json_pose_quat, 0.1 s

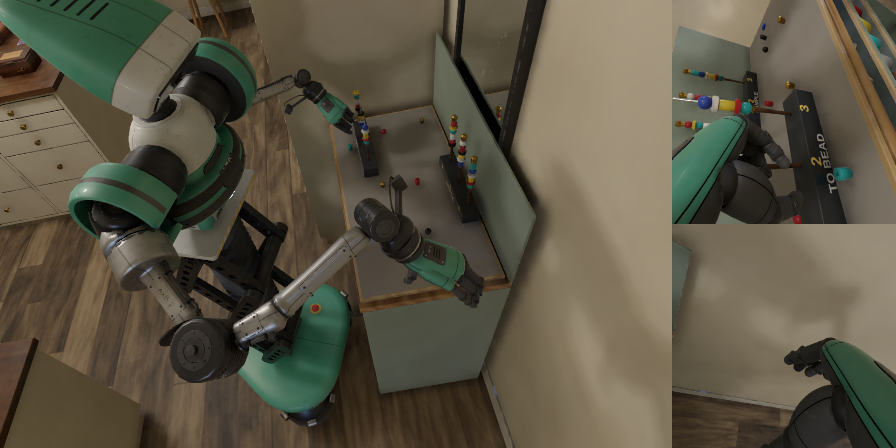R 578 -173 1158, 0 0 -100, 100 0 0, 96, tips 15 -12 123, 21 106 124, 4 106 125, -13 107 122, -28 104 102. L 212 525 912, 38 33 -87, -65 76 0, 15, tips 15 -25 124, 15 -67 125, 6 -43 74, -10 -40 66, -21 -39 60. Base. Camera 580 -575 1865, -25 57 -78, 96 23 -14
{"right": {"position": [0.578, -0.173, 1.158], "rotation": [0.000, -0.707, -0.707, 0.000], "gripper": 0.096, "thumb": [0.015, -0.012, 0.123], "index": [0.021, 0.106, 0.124], "middle": [0.004, 0.106, 0.125], "ring": [-0.013, 0.107, 0.122], "little": [-0.028, 0.104, 0.102]}, "left": {"position": [0.212, 0.525, 0.912], "rotation": [0.241, -0.337, 0.906, 0.090], "gripper": 0.015, "thumb": [0.015, -0.025, 0.124], "index": [0.015, -0.067, 0.125], "middle": [0.006, -0.043, 0.074], "ring": [-0.010, -0.040, 0.066], "little": [-0.021, -0.039, 0.060]}, "base": [0.000, 0.000, 0.000]}

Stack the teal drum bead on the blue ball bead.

{"left": {"position": [0.212, 0.524, 0.870], "gripper": 0.016, "thumb": [0.015, -0.025, 0.125], "index": [0.015, -0.069, 0.125], "middle": [0.006, -0.043, 0.075]}}
